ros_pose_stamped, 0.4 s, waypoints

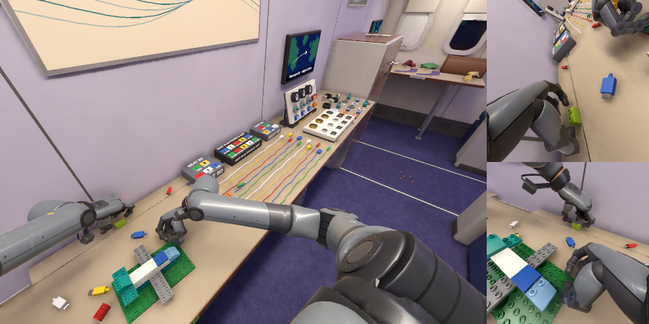R 527 -81 801, -31 39 -87, 91 38 -15, 3, tips 17 32 108, 25 60 109, 6 44 75, -13 40 67. L 718 34 799, 23 5 -97, -42 91 -6, 26, tips 17 -17 108, 27 -75 109, 6 -44 75, -13 -40 67. Base. Head -38 38. Camera 120 -53 1388, 62 -49 -62, -62 -79 0
right_pose: {position: {x: 0.5270, y: -0.0810, z: 0.8009}, orientation: {x: -0.551, y: -0.794, z: -0.075, w: 0.246}}
right_gripper: {position: 0.0033}
right_thumb: {thumb_x: 0.0173, thumb_y: 0.0322, thumb_z: 0.1077}
right_index: {index_x: 0.0252, index_y: 0.0604, index_z: 0.1087}
right_middle: {middle_x: 0.0056, middle_y: 0.0436, middle_z: 0.0749}
right_ring: {ring_x: -0.0131, ring_y: 0.0404, ring_z: 0.0668}
left_pose: {position: {x: 0.7184, y: 0.0339, z: 0.7992}, orientation: {x: -0.216, y: 0.969, z: -0.002, w: 0.118}}
left_gripper: {position: 0.0258}
left_thumb: {thumb_x: 0.0168, thumb_y: -0.0172, thumb_z: 0.1081}
left_index: {index_x: 0.0266, index_y: -0.0751, index_z: 0.1090}
left_middle: {middle_x: 0.0056, middle_y: -0.0439, middle_z: 0.0749}
left_ring: {ring_x: -0.0131, ring_y: -0.0403, ring_z: 0.0669}
base: {forward: 0.0000, left: 0.0000, turn_left: 0.000}
head: {pan: -0.663, tilt: 0.662}

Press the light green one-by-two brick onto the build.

right_pose: {position: {x: 0.5265, y: -0.0815, z: 0.8012}, orientation: {x: -0.552, y: -0.793, z: -0.076, w: 0.244}}
right_gripper: {position: 0.0027}
right_thumb: {thumb_x: 0.0174, thumb_y: 0.0326, thumb_z: 0.1079}
right_index: {index_x: 0.0251, index_y: 0.0609, index_z: 0.1089}
right_middle: {middle_x: 0.0056, middle_y: 0.0436, middle_z: 0.0757}
right_ring: {ring_x: -0.0131, ring_y: 0.0402, ring_z: 0.0675}
left_pose: {position: {x: 0.7178, y: 0.0328, z: 0.7858}, orientation: {x: -0.217, y: 0.969, z: -0.002, w: 0.120}}
left_gripper: {position: 0.0166}
left_thumb: {thumb_x: 0.0173, thumb_y: -0.0228, thumb_z: 0.1081}
left_index: {index_x: 0.0263, index_y: -0.0669, index_z: 0.1090}
left_middle: {middle_x: 0.0056, middle_y: -0.0439, middle_z: 0.0745}
left_ring: {ring_x: -0.0132, ring_y: -0.0404, ring_z: 0.0663}
base: {forward: 0.0000, left: 0.0000, turn_left: -0.001}
head: {pan: -0.662, tilt: 0.662}
